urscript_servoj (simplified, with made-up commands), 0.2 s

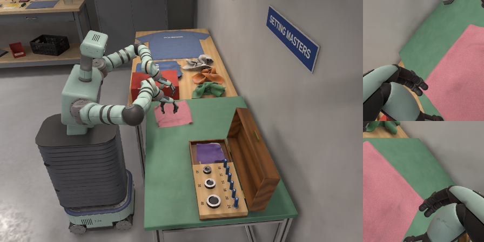R joints 110 62 -79 122 94 -93 112, 523 -95 938, 1 0 -100, 100 7 0, 46, tips 13 10 104, 18 69 105, 3 68 105. L joints 103 60 -71 122 95 -101 114, 523 94 936, 0 0 -100, -100 6 0, 46, tips 13 -10 104, 18 -69 105, 3 -68 105. Torso joints 143. Base. Camera 482 -1397 1847, 7 80 -60, 100 -10 -2
right: servoj([1.9219, 1.0895, -1.3860, 2.1274, 1.6363, -1.6293, 1.9612])
right: rq_move(110)
right: set_thumb([0.013, 0.010, 0.104])
right: set_index([0.018, 0.069, 0.105])
right: set_middle([0.003, 0.068, 0.105])
left: servoj([1.7941, 1.0537, -1.2370, 2.1226, 1.6525, -1.7679, 1.9976])
left: rq_move(109)
left: set_thumb([0.013, -0.010, 0.104])
left: set_index([0.018, -0.069, 0.105])
left: set_middle([0.003, -0.068, 0.105])
set_torso([0.143])
set_base([0.000, 0.000, 0.0000])

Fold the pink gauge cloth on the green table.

right: servoj([1.8858, 1.0692, -1.3903, 2.0946, 1.5885, -1.6037, 1.9362])
right: rq_move(109)
right: set_index([0.018, 0.068, 0.105])
right: set_middle([0.004, 0.068, 0.105])
left: servoj([1.7679, 1.0361, -1.2514, 2.1022, 1.6028, -1.7599, 2.0161])
left: set_thumb([0.013, -0.009, 0.104])
left: set_middle([0.003, -0.069, 0.105])
